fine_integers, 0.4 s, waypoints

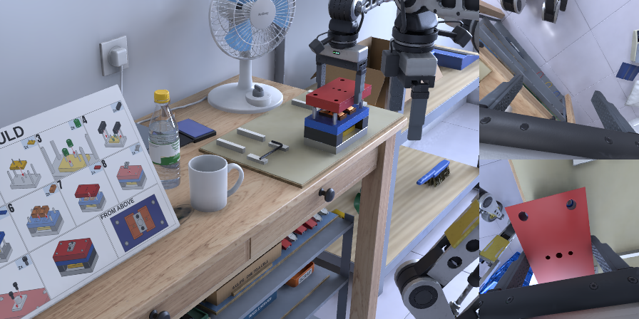R 352 -272 131, 0 0 -100, 76 -66 0, 90. L 339 219 283, 0 0 -100, 0 100 0, 110. Base. Camera 668 1279 754, -5 -89 -46, -100 5 0
35187,-27209,13058,-28568,-13038,44,8998,33909,21908,28261,-9,31408,13,11000,0,0,0

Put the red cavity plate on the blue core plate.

35200,-27331,12747,-28572,-13051,35,7987,33876,21956,28248,-13,31405,-1,11000,-13,8,0
